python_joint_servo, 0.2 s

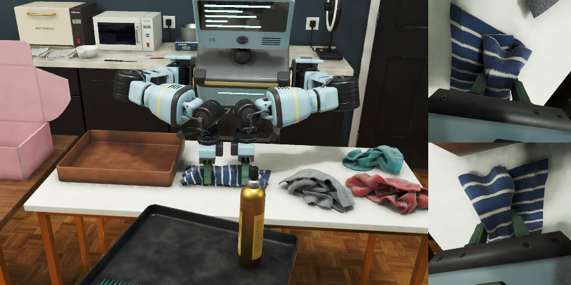R joints 138 23 -101 91 103 -85 -26, 539 -83 824, -4 0 -100, -100 -4 4, 43. L joints 138 16 -101 95 94 -81 -9, 536 30 821, 13 1 -99, 99 5 13, 42. Torso joints 262. Base. Camera 1674 38 1477, -90 -8 -43, -9 100 1
right.servo_j([2.404, 0.397, -1.756, 1.594, 1.799, -1.478, -0.449])
right.gripper.move(0.043)
left.servo_j([2.411, 0.286, -1.754, 1.655, 1.636, -1.415, -0.160])
left.gripper.move(0.042)
torso.move(0.262)
base.move(0.000, 0.000, 0.000)

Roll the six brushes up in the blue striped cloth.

right.servo_j([2.431, 0.437, -1.767, 1.715, 1.685, -1.405, -0.366])
right.gripper.move(0.041)
left.servo_j([2.457, 0.296, -1.791, 1.757, 1.524, -1.368, -0.051])
left.gripper.move(0.039)
torso.move(0.261)
